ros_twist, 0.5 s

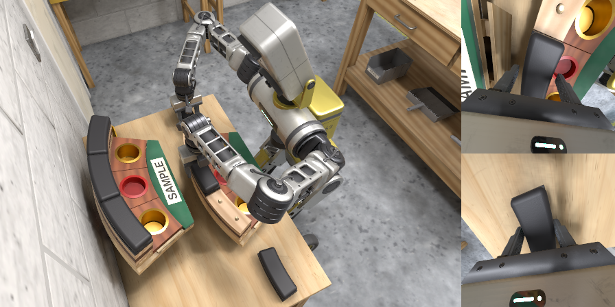R 289 -289 26, 0 0 -100, 100 1 0, 58. L 360 36 149, 0 -1 -100, -100 2 0, 74. Base. Camera 527 607 1052, -25 -53 -81, -90 43 0

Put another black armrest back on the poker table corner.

right_twist: {linear: {x: 0.005, y: 0.013, z: 0.142}, angular: {x: -0.01, y: 0.01, z: -0.02}}
right_gripper: {position: 0.048}
left_twist: {linear: {x: -0.030, y: 0.118, z: 0.075}, angular: {x: 0.00, y: 0.00, z: 0.00}}
left_gripper: {position: 0.074}
cmd_vel: {linear: {x: 0.000, y: 0.000}, angular: {z: 0.000}}
